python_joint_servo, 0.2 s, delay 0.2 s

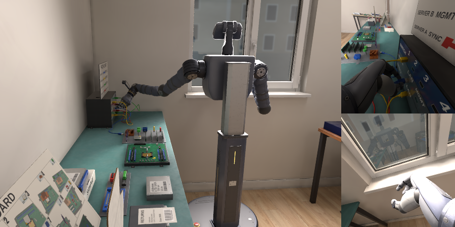R joints 14 23 8 134 41 -83 65, 510 -202 298, 35 74 -58, 90 -43 0, 17, tips 15 25 124, 15 69 125, 6 44 74, -10 40 66, -21 39 60. L joints 53 21 39 37 -73 -96 150, 459 697 118, 1 67 -74, 100 -2 -1, 1, tips 16 -36 123, 17 -58 124, 6 -45 63, -11 -43 56, -22 -42 51. Torso joints 789. Base. Camera -1548 650 577, 95 -17 -25, -18 -98 1
right.servo_j([0.248, 0.403, 0.137, 2.331, 0.713, -1.457, 1.133])
right.gripper.move(0.017)
right.move_thumb(0.015, 0.025, 0.124)
right.move_index(0.015, 0.069, 0.125)
right.move_middle(0.006, 0.044, 0.074)
right.move_ring(-0.010, 0.040, 0.066)
right.move_little(-0.021, 0.039, 0.060)
left.servo_j([0.918, 0.374, 0.681, 0.652, -1.276, -1.674, 2.610])
left.gripper.move(0.001)
left.move_thumb(0.016, -0.036, 0.123)
left.move_index(0.017, -0.058, 0.124)
left.move_middle(0.006, -0.045, 0.063)
left.move_ring(-0.011, -0.043, 0.056)
left.move_little(-0.022, -0.042, 0.051)
torso.move(0.789)
base.move(0.000, 0.000, 0.000)

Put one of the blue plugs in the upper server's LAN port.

right.servo_j([0.249, 0.402, 0.135, 2.331, 0.711, -1.458, 1.134])
right.move_little(-0.021, 0.039, 0.059)
left.servo_j([0.933, 0.391, 0.680, 0.612, -1.275, -1.663, 2.625])
left.gripper.move(0.000)
left.move_thumb(0.021, -0.064, 0.110)
left.move_index(0.021, -0.032, 0.110)
left.move_ring(-0.011, -0.044, 0.055)
left.move_little(-0.021, -0.041, 0.052)
